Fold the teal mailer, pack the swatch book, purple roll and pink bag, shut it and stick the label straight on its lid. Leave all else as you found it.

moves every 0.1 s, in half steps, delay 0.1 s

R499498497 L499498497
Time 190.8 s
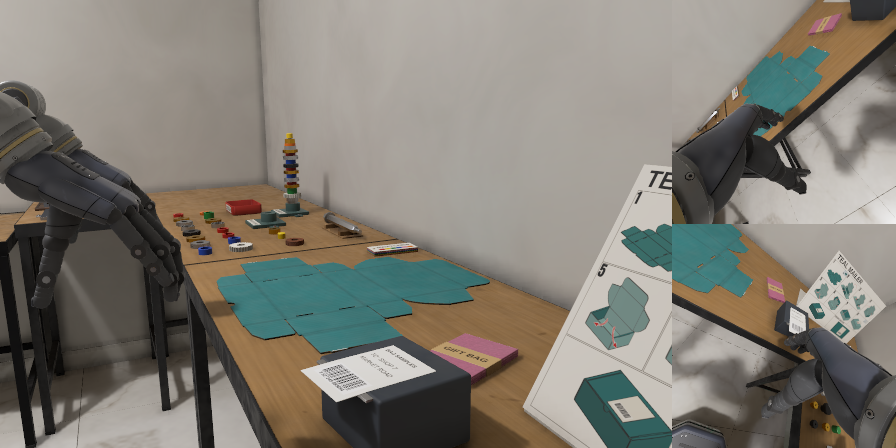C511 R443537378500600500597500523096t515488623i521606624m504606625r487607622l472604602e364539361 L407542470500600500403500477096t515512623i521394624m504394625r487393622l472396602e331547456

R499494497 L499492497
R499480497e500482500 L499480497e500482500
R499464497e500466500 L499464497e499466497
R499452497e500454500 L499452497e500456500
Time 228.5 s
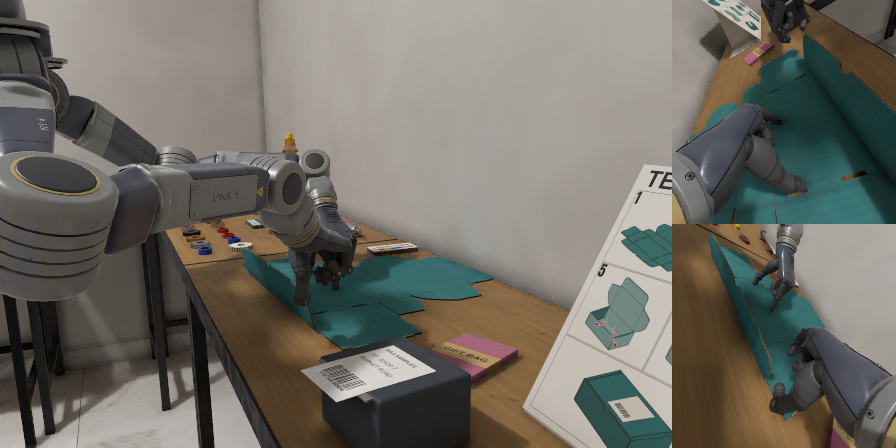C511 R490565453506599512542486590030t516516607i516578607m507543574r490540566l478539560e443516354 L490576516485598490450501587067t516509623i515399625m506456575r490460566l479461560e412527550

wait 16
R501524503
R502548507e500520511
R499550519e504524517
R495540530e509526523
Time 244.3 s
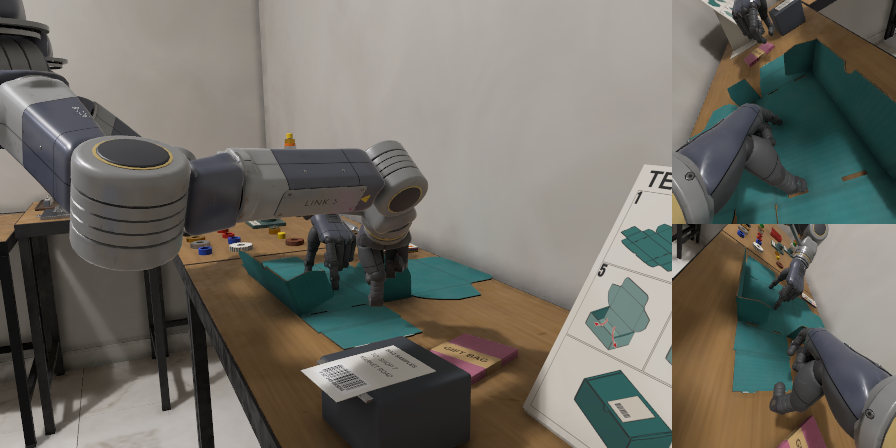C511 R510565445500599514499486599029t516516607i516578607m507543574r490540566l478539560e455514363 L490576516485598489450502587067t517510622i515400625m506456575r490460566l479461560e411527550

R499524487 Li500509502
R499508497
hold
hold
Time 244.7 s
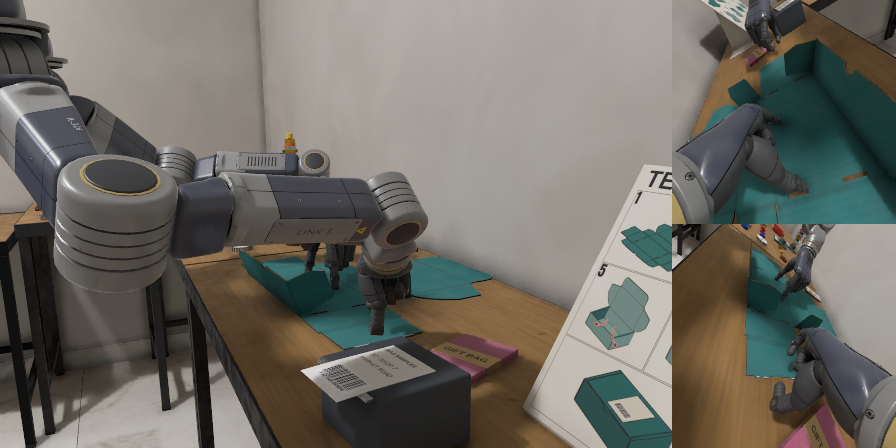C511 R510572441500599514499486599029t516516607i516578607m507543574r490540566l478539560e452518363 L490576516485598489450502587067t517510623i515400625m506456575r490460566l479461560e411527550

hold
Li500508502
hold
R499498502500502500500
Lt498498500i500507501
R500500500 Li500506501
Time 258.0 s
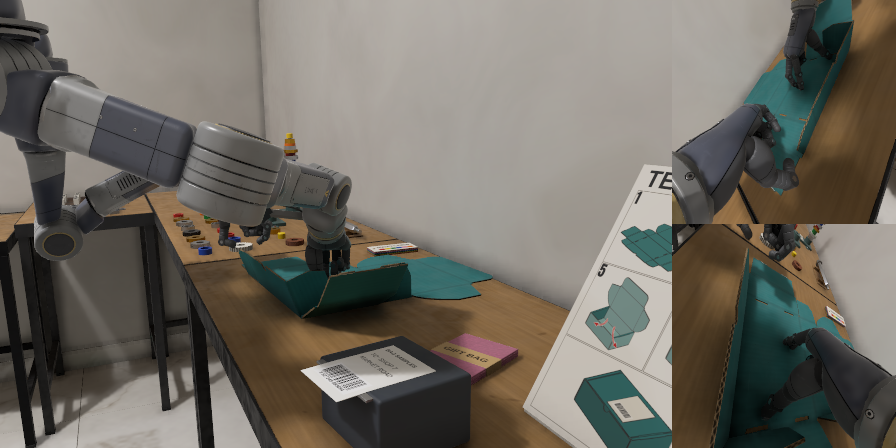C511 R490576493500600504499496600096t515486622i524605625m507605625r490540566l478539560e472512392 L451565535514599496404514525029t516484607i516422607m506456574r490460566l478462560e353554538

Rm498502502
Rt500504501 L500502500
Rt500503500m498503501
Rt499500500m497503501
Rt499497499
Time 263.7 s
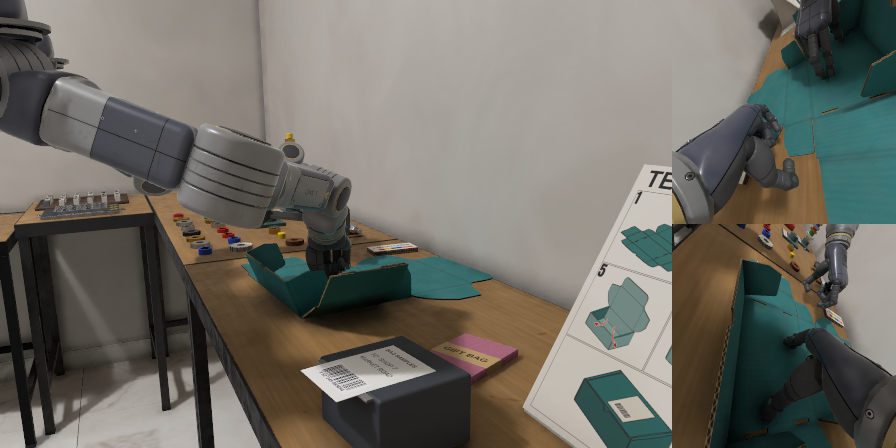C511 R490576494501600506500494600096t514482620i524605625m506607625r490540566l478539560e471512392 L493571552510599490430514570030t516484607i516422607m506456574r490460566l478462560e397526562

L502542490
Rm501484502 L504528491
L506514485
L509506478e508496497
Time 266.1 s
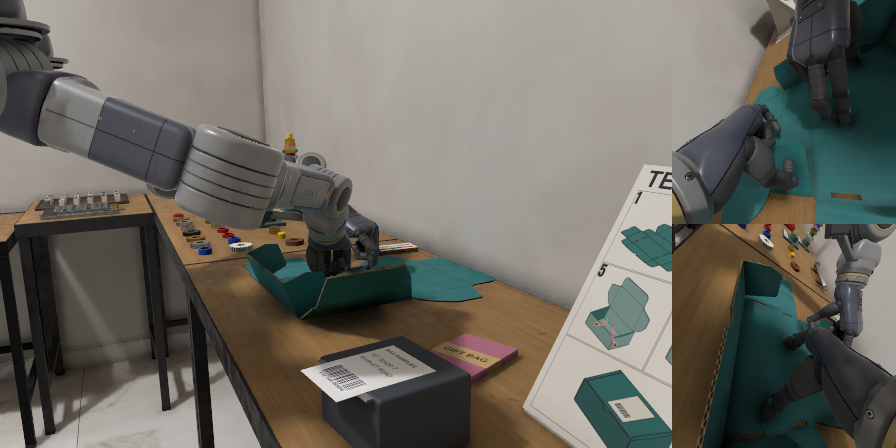C511 R490576493501600506500494600096t515484620i524605625m507603626r490540566l478539560e471512391 L507576523510599490430514570029t516484607i516422607m506456574r490460566l478462560e409526552

Rm499507500
hold
Rt501500500m499508500 L499502504
Rm499508500
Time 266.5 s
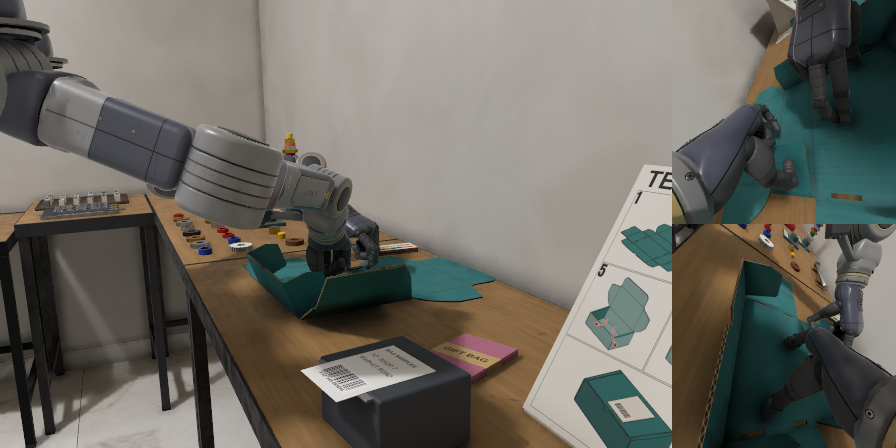C511 R490576493501600506500494600096t514484620i524605625m507603626r490540566l478539560e471512391 L507575523510599490430514570030t516484607i516422607m506456574r490460566l478462560e409526552

Rm499509500
Rm499510500
hold
hold
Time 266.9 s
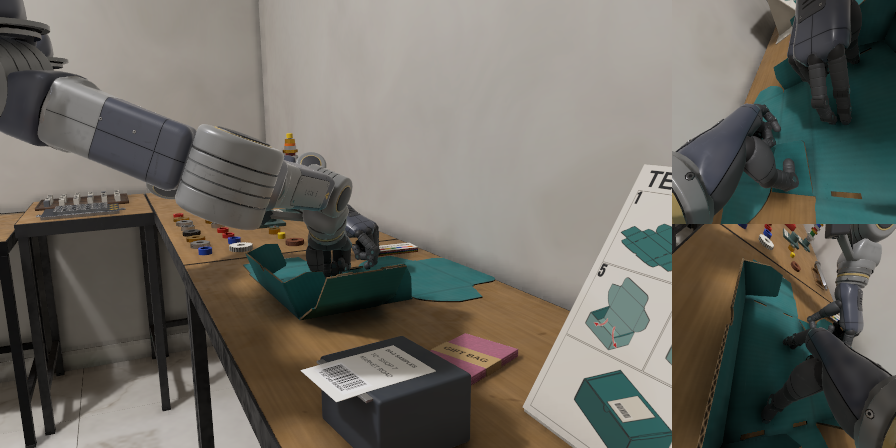C511 R490576493501600505500495600096t514484620i524605625m506608626r490540566l478539560e471512391 L507576523510599490430514570030t516484607i516422607m506456574r490460566l478462560e409526552

L499474502t500499500
Rm500502500 L497444503
Rm500499500 L485422507e491474531
Rm500497501 L468416516
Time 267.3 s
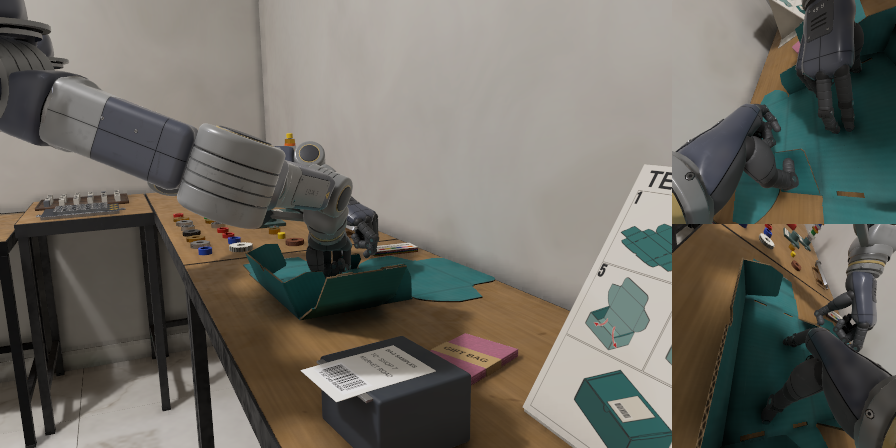C511 R490577493501600505500495600096t514483620i524605625m506613625r490540566l478539560e472512392 L507568523510599490430514570029t516484607i516422607m506456574r490460566l478462560e409525554

Rm501496501 L441438537500498500500
Rm501495501 L416468558499496502500
Ri499502499m501494501 L401486569499496502500e409522542
Rt502501501m501492502 L400492571500496500500e406520535
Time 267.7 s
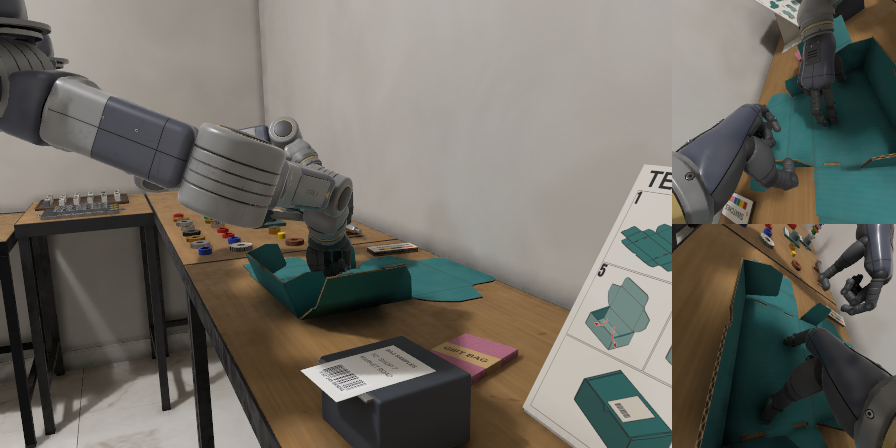C511 R490577493501600504500496600096t514483620i524605625m506612624r490540566l478539560e472512392 L492556533510599490428514568029t516483607i516422607m506456574r490460566l478462560e398524563

Rm501492502 L400494571499496502500e406522522
Rm501491502 L401498569499496502500e410522513
Ri500504499m501490503 L406508567499496502500e413522503
Rm501489503 L415526562499496502500e424524492
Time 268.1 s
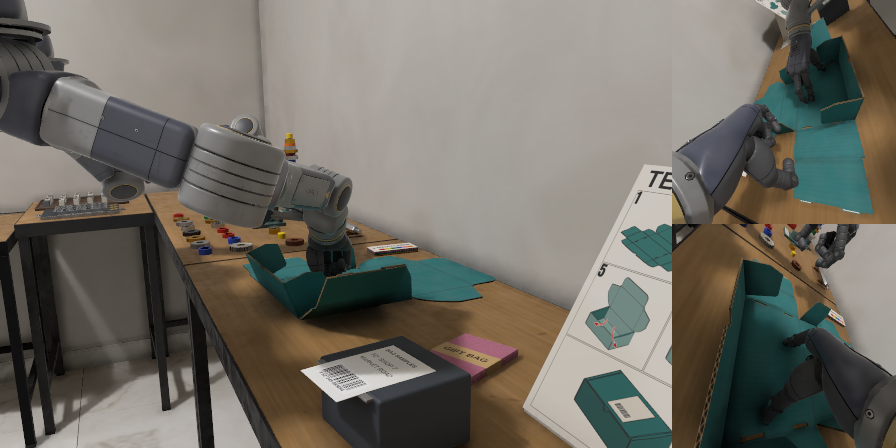C511 R490577494501600504500496600096t514482620i523604625m506612624r490540566l478539560e472512392 L473555546511599491426514566029t516483607i516422607m506456574r490460566l478462560e376529568

Ri500504499m501488503 L435548548e440528484
Ri500501500m501487503 L454566532500498500500e457530477
Ri500499501m501486503 L468564522
Rm501485502 L477552515
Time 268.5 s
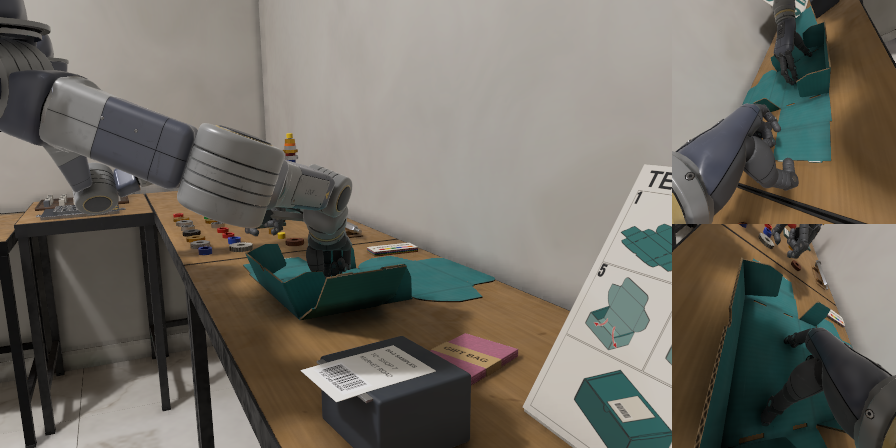C511 R490577494501600505500495600096t514481619i523607624m506611624r490540566l478539560e472512392 L458564557511599491424515564029t516483607i516422607m506456574r490460566l478462560e362535565

Rm501485502 L488530508
Rm501484502
Ri500501500m501484503
Rm501484503
Rm501483503 L499498497
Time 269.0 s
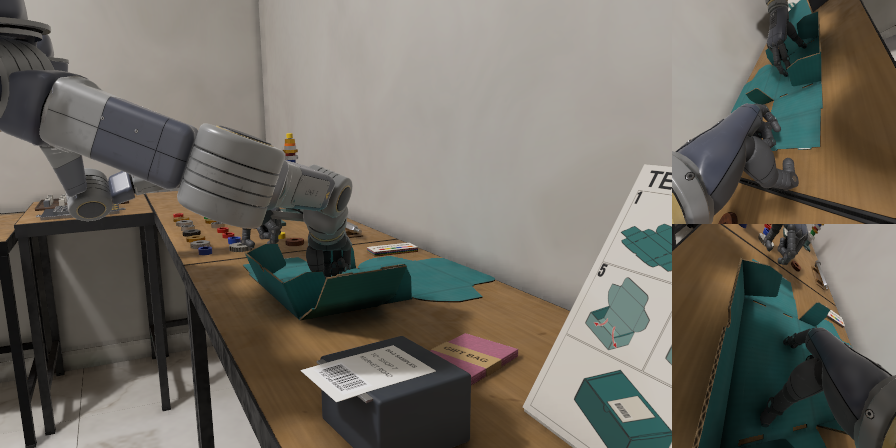C511 R490577494501600505500495600096t515480619i523606624m506609624r490540566l478539560e472512392 L455572559511599491424514564029t516483607i516422607m506456574r490460566l478462560e359538562

hold
Rt501503501m501483503 L501510496
Rm501482503 L507530494500502500500
L510538491
Rm500484502 L508534490
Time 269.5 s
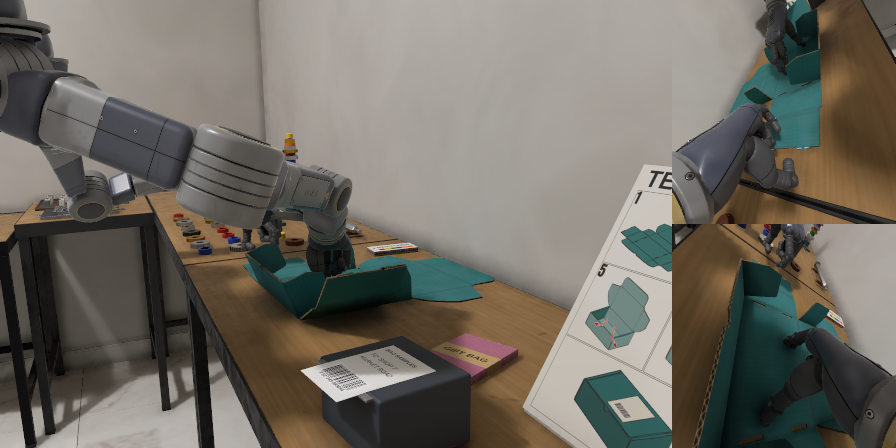C511 R490576494501600506500494600096t515481619i523606624m507607625r490540566l478539560e471512392 L455575559511599491425514564029t516483607i516422607m506456574r490460566l478462560e360539561

Rt500502502 L506522489502502501500
L506512485
Rm500487502 L508504479500500500500
L510504474t500501500
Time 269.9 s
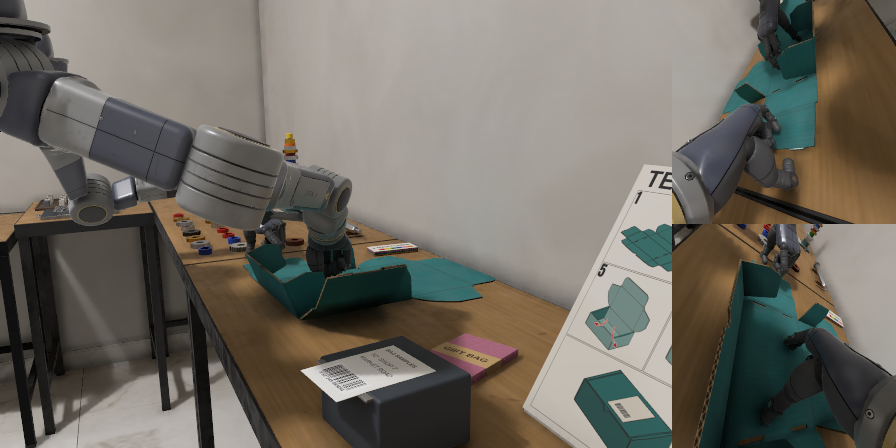C511 R490576494501600506500494600096t514480619i523606624m506604625r490540566l478539560e471512392 L457580557511599491425514565029t516483607i516422607m506456574r490460566l478462560e362541560

Rt501504501m501488502 L508498479t501501500
L502486490
Rm501489502 L497482501
Rt500503501m501490503 L492488514e496490511
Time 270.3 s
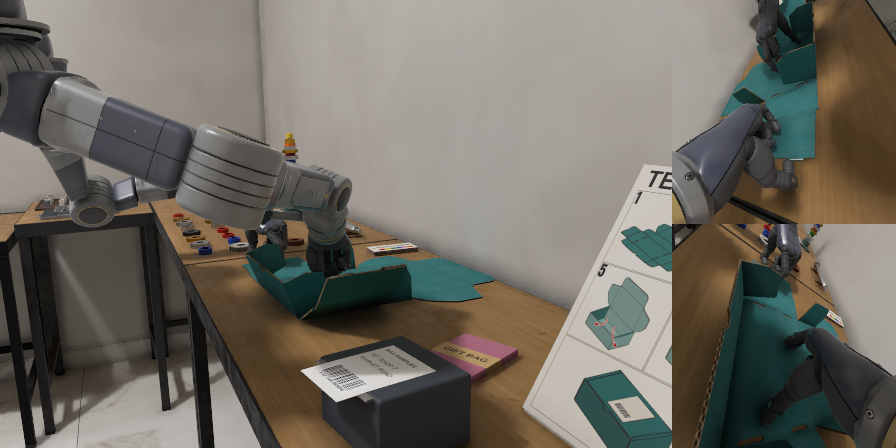C511 R490576494501600506500494600096t515480619i523606624m506604625r490540566l478539560e471512392 L458579554510599491425514565030t515485607i516422607m506456574r490460566l478462560e362541559

L491502518
Rm501490503 L496516511
Rm500491502 L501518498
L504510489
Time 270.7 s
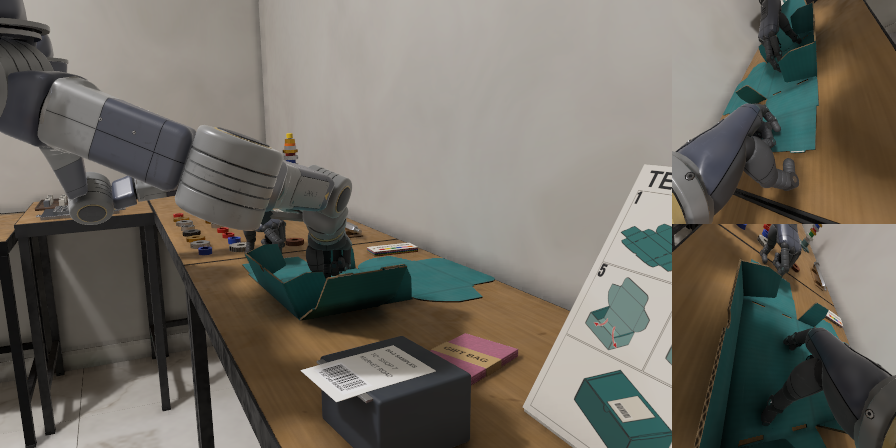C511 R490576494501600506500494600096t514482619i523606624m507604626r490540566l478539560e471512392 L457579556511599491425514565030t516484607i516422607m506456574r490460566l478462560e361540560

Rm500492502 L507506481
L509506478
L507498481
Rm501493501 L504484491
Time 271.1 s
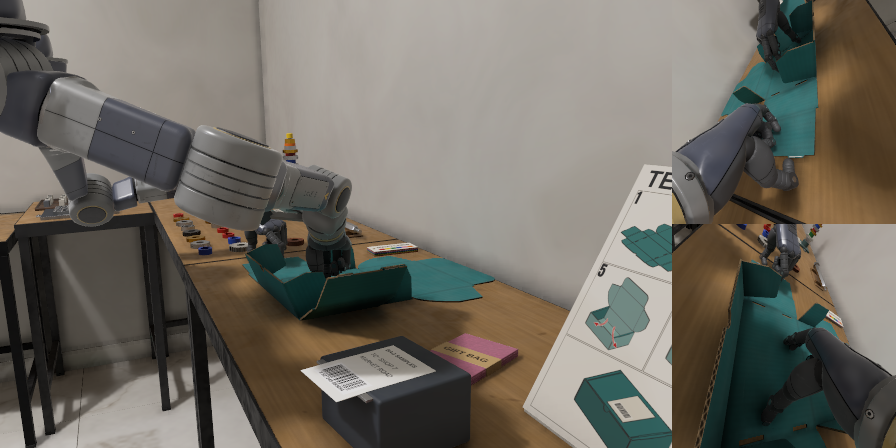C511 R490576494501600506500494600096t514482619i523606624m506604626r490540566l478539560e471512392 L458580554511599491425514565030t516484607i516422607m506456574r490460566l478462560e362541559

L504468491t501499500
Rm501494502 L507456481
Rm501495502 L511454470t501498499
L517458461e514486514
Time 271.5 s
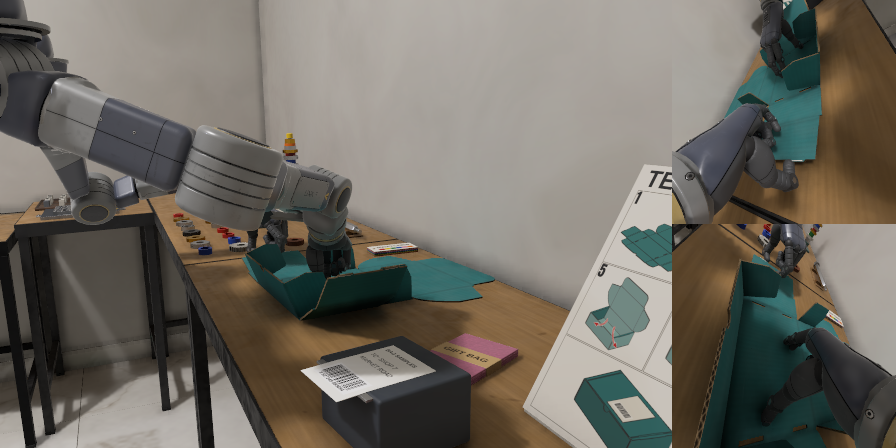C511 R490576494501600506500494600096t514481619i523606624m506604625r490540566l478539560e471512392 L459574552511599491425514565031t515486608i516422607m506456574r490460566l478462560e363540561

L525462458
Rm501496502 L532464454t502497499
L535460453t501496499
Rm501498502 L531456452t500497499
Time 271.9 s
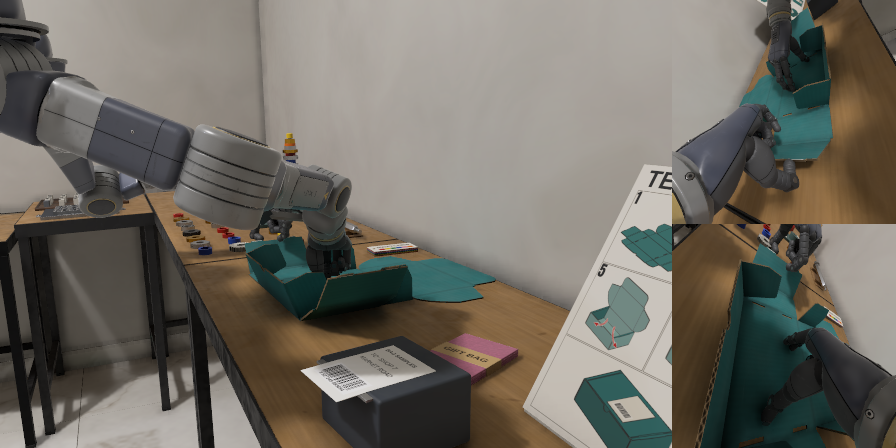C511 R490576493501600506500494600096t514482619i523606624m506603626r490540566l478539560e471512391 L463565546510599491425514565030t517485607i516422607m506456574r490460566l478462560e367537564

Rm501498502 L525450452
Rt500501501m501499501 L522452448
L521460444e536480507
Rm501499501 L525470441e536482505
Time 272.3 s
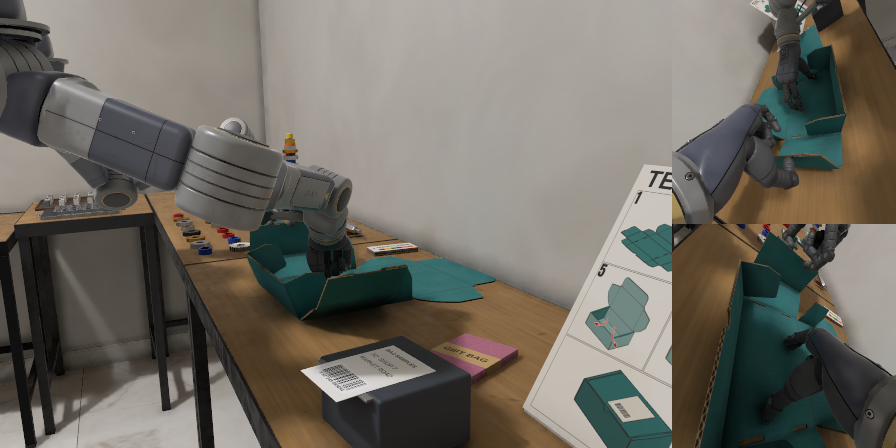C511 R490576493501600506500494600096t515482619i523606624m506604626r490540566l478539560e471512391 L469555535510599491425514565028t517483606i516422607m506456574r490460566l478462560e375533566

Rm501500502 L523480445e536486501
L520488454t500501500
L518492460
Rm501501501 L516494463
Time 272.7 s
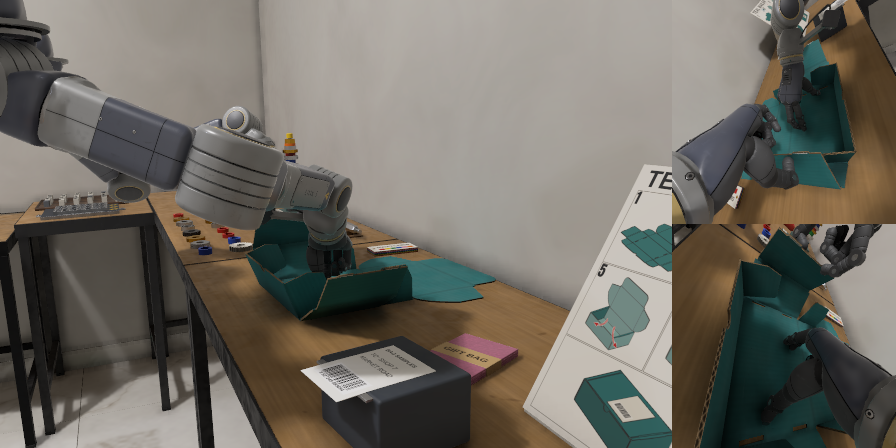C511 R490576493501600506500494600096t514482620i523606624m506604626r490540566l478539560e471512391 L475550524510599491425514565028t516482606i516422607m506456574r490460566l478462560e382530566

L509482478t500501500
L498460499
Rm501502500 L494446511
L496446509
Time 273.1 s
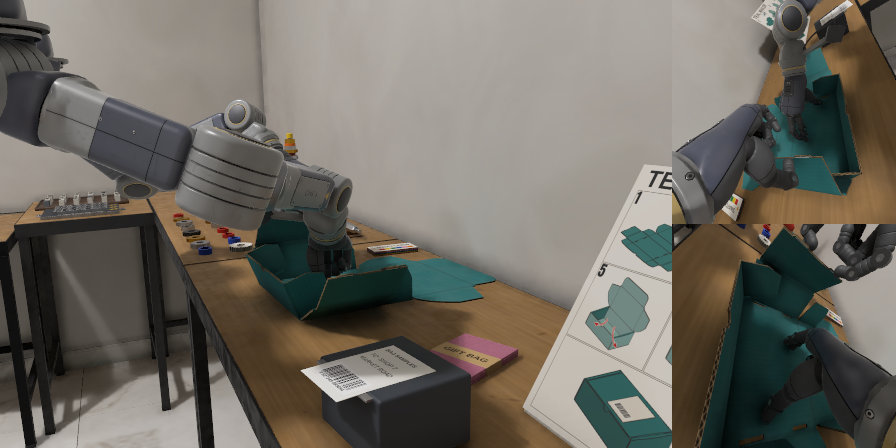C511 R490576493501600506500494600096t515482620i523606624m506605626r490540566l478539560e471512391 L477545519511599491425514565029t516484607i516422607m506456574r490460566l478462560e386527566

L499460504
Rm501503501 L499480502
hold
hold
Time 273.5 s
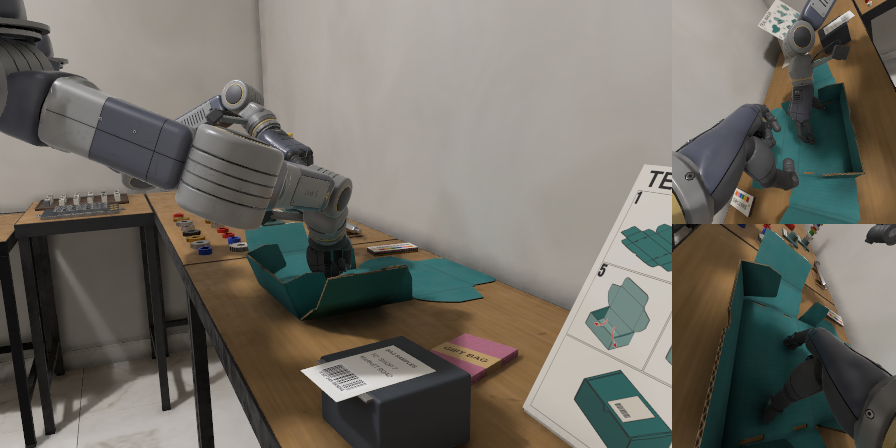C511 R490576493501600505500495600096t514482620i523606624m506605625r490540566l478539560e471512391 L476536520511599491425514565029t516484607i516422607m506456574r490460566l478462560e388523568

Rm501503501
Lt500501501i500499502m500500501
Rm501504501 Lt501505508i500493510m499499511
Lt502513515i502483516m499491532
Lt499522515i505475513m499462546
Lt498521508i507483506m501441536
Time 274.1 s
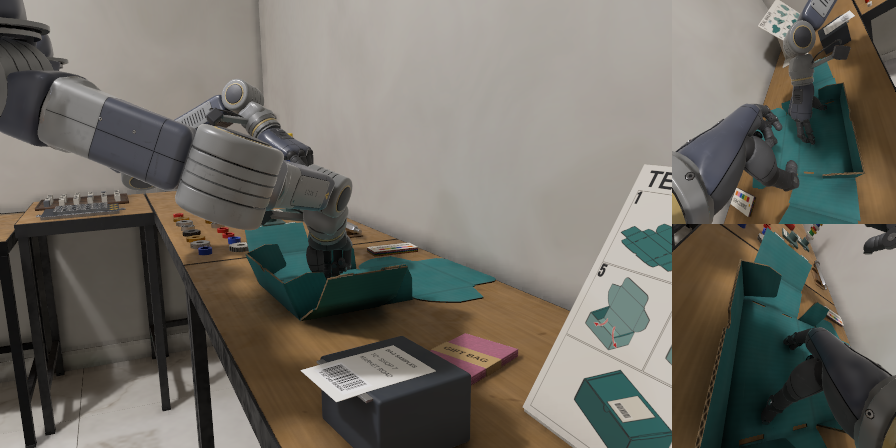C511 R490576493501600506500494600096t514483620i523606624m506605626r490540566l478539560e471512391 L476536520511599491425514565040t517490616i516412619m505456589r490460566l478462560e388523568

Rm501505500 Lt499513501i503494500m501449516
Lt499506499i503499500m501474502
Lm501492499
hold
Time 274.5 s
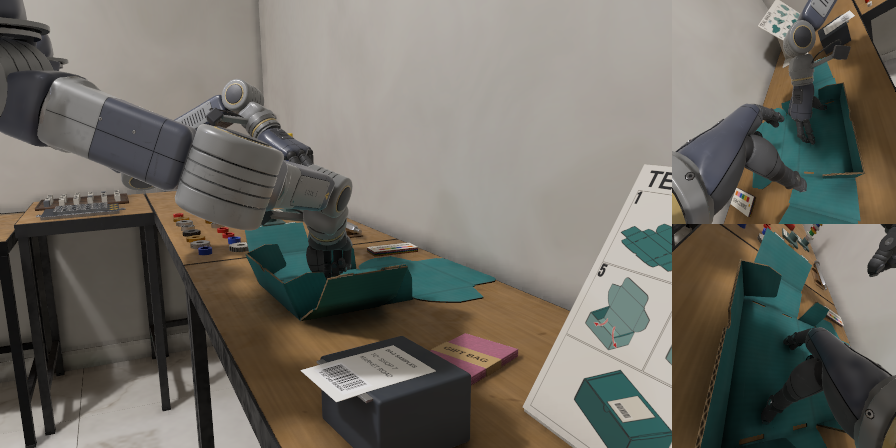C511 R490576493501600506500494600096t514483620i523606624m506605626r490540566l478539560e471512391 L476536520511599491425514565096t516510624i522396625m506398626r490460566l478462560e388523568

Rm501505500
L514506509501506503500t500492501i500508501m500508500
Rm501506500 L539516528503518508500t500484501i500512501m500512500e539470500
L559522542507528511500t500485501i500513500m500512500
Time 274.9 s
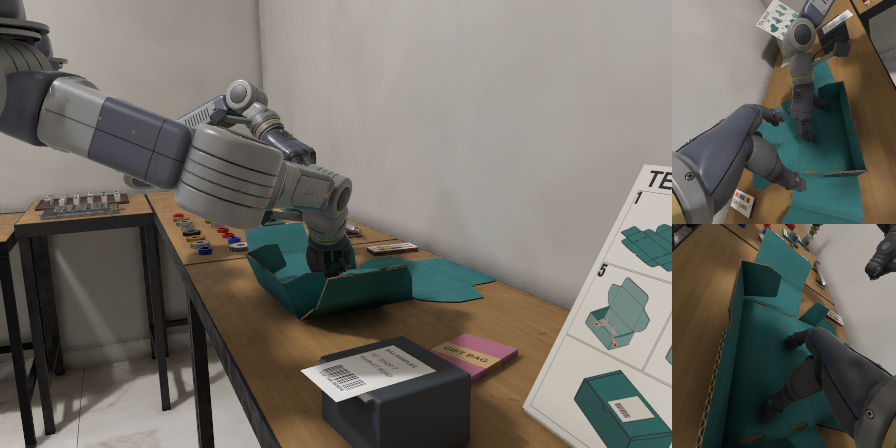C511 R490576493501600505500495600096t514483620i523606624m506606625r490540566l478539560e471512391 L477537521510599491426513566096t515510624i523397625m507396625r490460566l478462560e390523568

Rt501500500 L569526550508532512500t500488500i500511500m500512500
L570524548507532511500t500488500i500512500m500512500
L559522542505528508500t500487500i500512500m500512500
Rm500502501 L544516532506522507500t500489500i500512500m500512500
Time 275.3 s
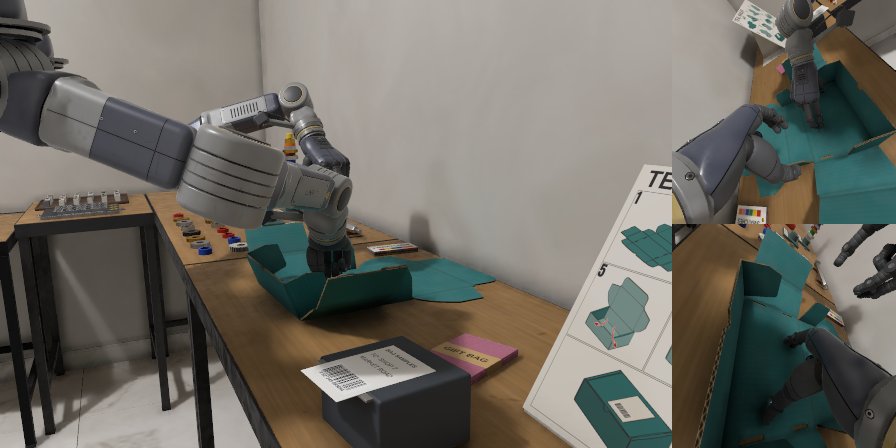C511 R490576493501600505500495600096t514482620i523606624m507609625r490540566l478539560e471512392 L492543532498600495445503583058t515489625i523416625m507415625r490460566l478462560e406513564

Rm500501501 L521508517t500497500i500501500m500502500
Rm500500501 L504502506502502501500t500502500i500501500m500501500
L499502504500500500500t500499500i500502500m500502500
Rm500499501 Lt501487498i500509499m500508499r500499498l501499498
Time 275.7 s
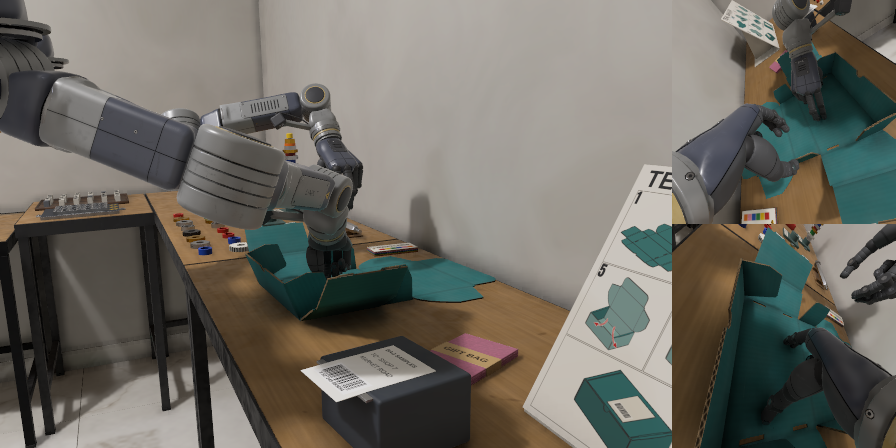C511 R490576493501600505500495600096t514482620i523606624m506610625r490540566l478539560e471512392 L496544535495600497451500587047t515483625i523422625m507421625r490460566l478462560e414507560

Rm500498501 Lt500497500i500503500m500504500r500499500l501499500
R495518496 L500508500
R495522496m500497501 L503530503r500500501l500500501
R495524496 L507552505
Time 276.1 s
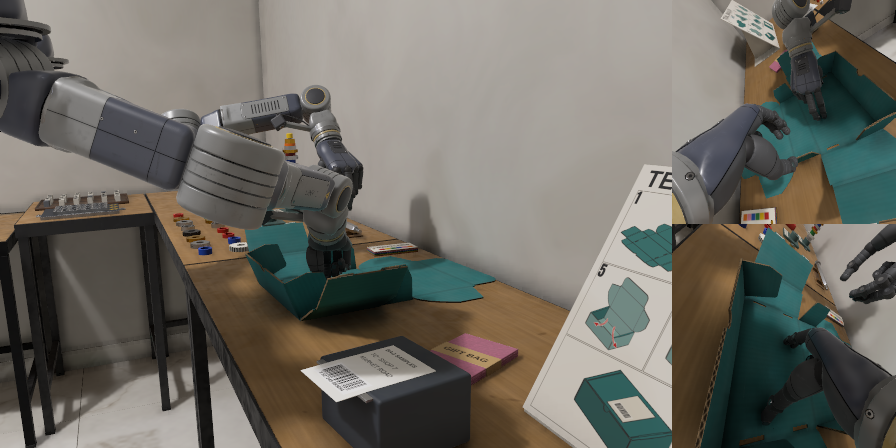C511 R490576493501600505500495600096t514482619i523606624m506609625r490540566l478539560e471512392 L497545535495600497451500587037t515479624i523427625m507427625r490459566l479461559e414507559

Rm501496502 L509558505
L509556505e507510488
Rm501496502 L506548502
Rm501495502 L502540501
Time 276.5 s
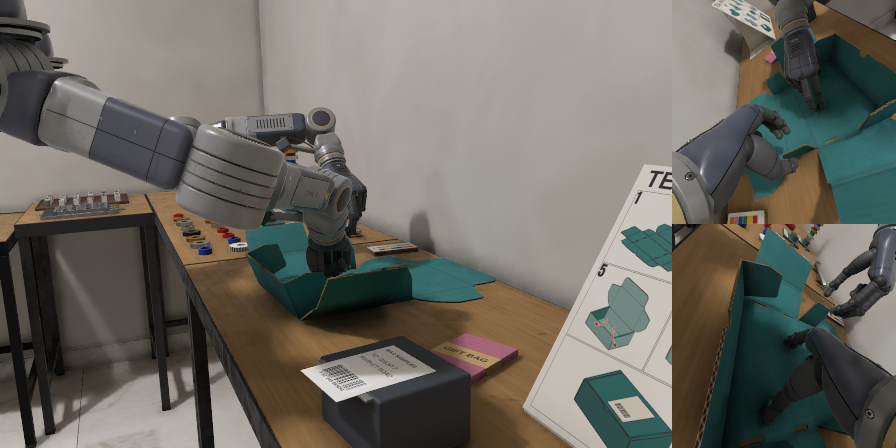C511 R490577493501600506500494600096t514481619i523606624m506609624r490540566l478539560e471512392 L498558536495600497451500587039t515481625i523426625m507426625r490459566l479461560e415511557

L500538500
Rm500494502 L500532500
L500518500
Rm500494503
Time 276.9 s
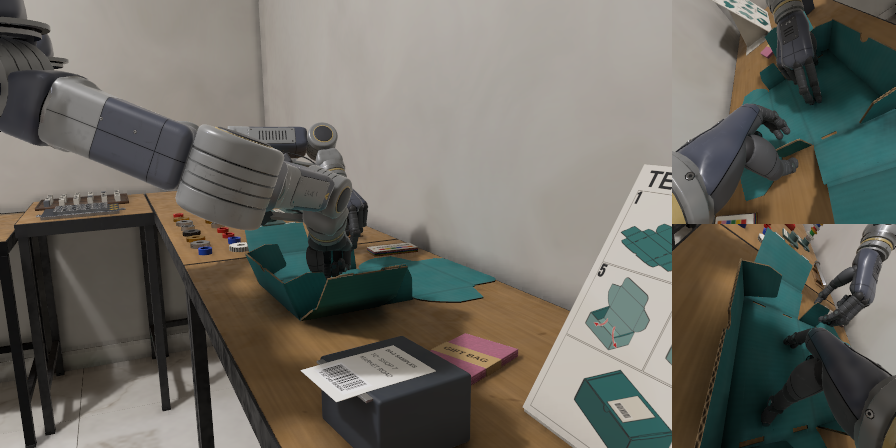C511 R490577493501600506500494600096t514481619i523606624m506608624r490540566l478539560e471512392 L499565536495600497451500587039t515481625i523426625m507426625r490459566l479461560e416514555

hold
Rm501493503
R496524494
Lt500497500i500502500m500502500
Rm500492502 Lt500494500i500505500m500505500
Lt500494500i500505500
Lt500495500i500505500m500505500
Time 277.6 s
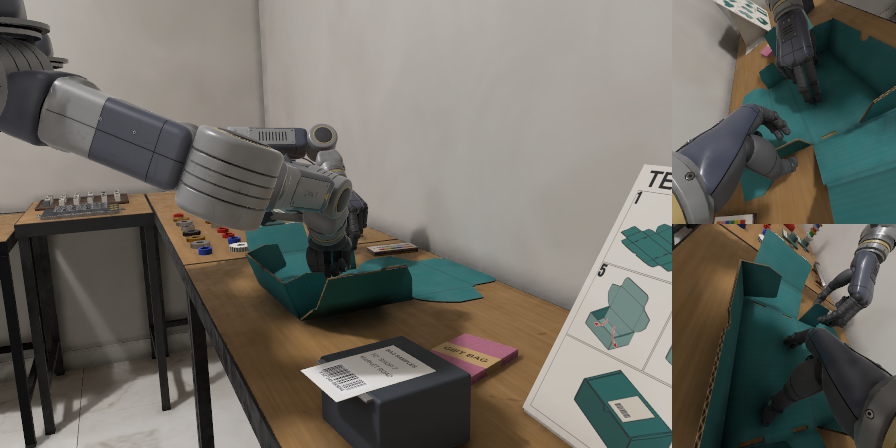C511 R490577494501600506500494600096t514481619i523606624m507608625r490540566l478539560e471512392 L499566536495600497451500587034t515478625i523428625m507428625r490459566l479461560e416514555

Rm500492503 Lt500495500i500505500m500505500
Lt500495500i500505500m500505500
Lt500495500i500505500m500505500
Lt500495500i500505500m500505500
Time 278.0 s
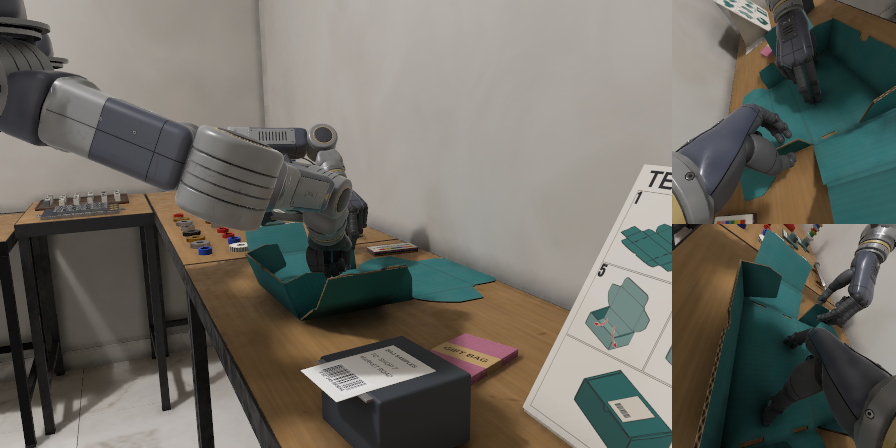C511 R490576494501600506500494600096t514480619i523606624m506608625r490540566l478539560e471512392 L499565536495600497451500587021t515471625i523435626m507435625r490459566l479461560e416514555

Rm500491502 Lt500495500i500505500m500505500
Lt500495500i500506500m500505500
Lt500495500i500506500m500505500
Lt500495500i500506500m500505500
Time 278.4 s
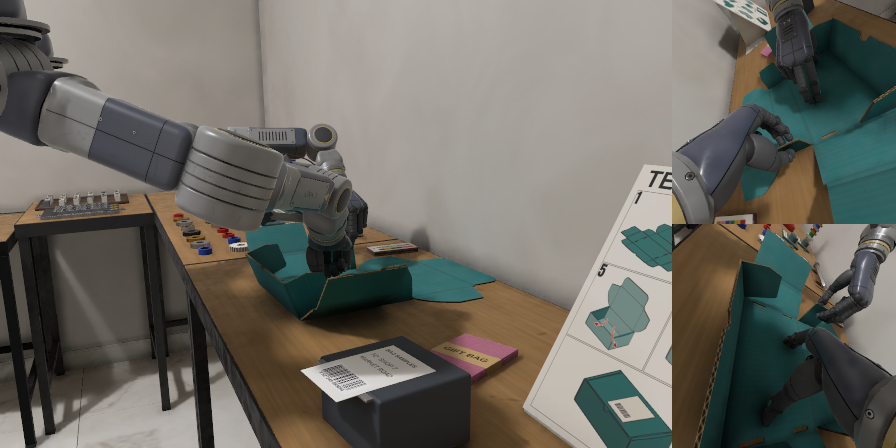C511 R490577494501600506500494600096t514480619i523606624m506607625r490540566l478539560e471513392 L499566536495600497451500587009t515465625i524441626m507441625r490459566l479461560e416514555

Lt500495500i500506500m500505500
Lm500505500
Rm500491503 Lt500494498i499502499m499502499r500500499
Lt501488495i499504497m499504497r500500497l500500497
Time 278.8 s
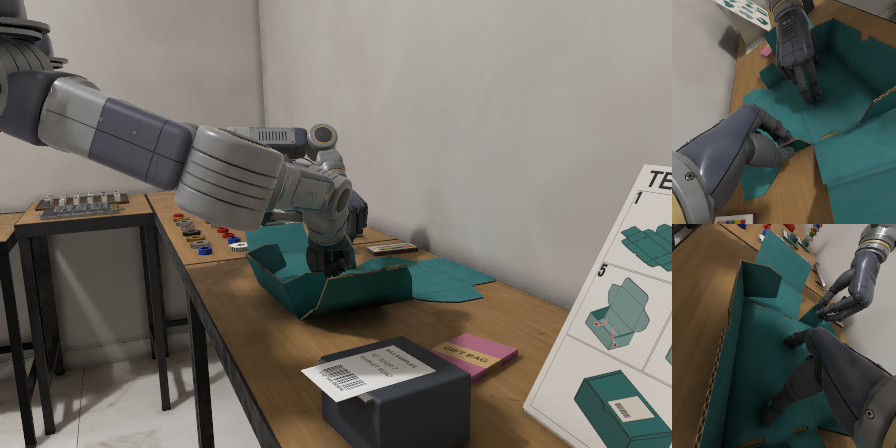C511 R490577494501600506500494600096t514480619i523606624m506607625r490540566l478539560e471512392 L499565536495600497451500587001t515462625i524447626m507446626r490459566l479461560e416514555

Rm500490503 Lt501484494i498505497m499506496l501500497
Li499506497r500500497
Li498507497m500508496r500500497l501499498
Ll500500498
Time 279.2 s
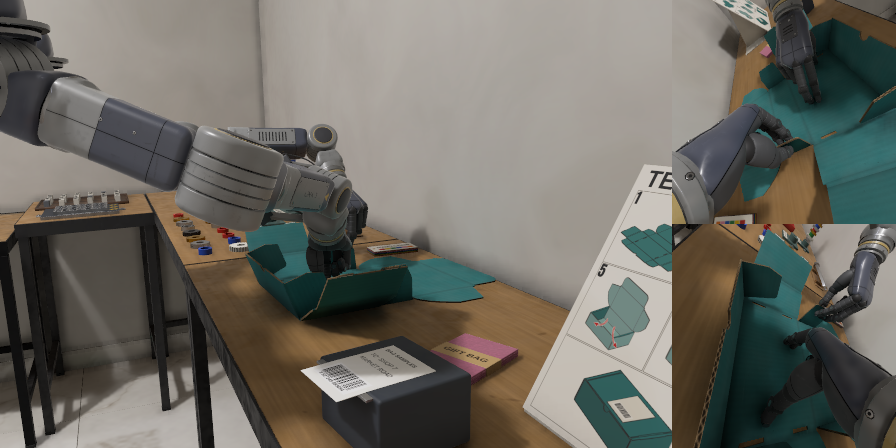C511 R490576494501600506500494600096t514480619i523606624m506607625r490540566l478539560e471513392 L499566536495600497451500587000t515460624i524447625m506446625r490459562l479460556e416514555

Lr500500497l500500498
Li499507498l500500498
Rm501490502 Lr500499497l500499498
hold
Rm501489502 Lr500499498l500499498
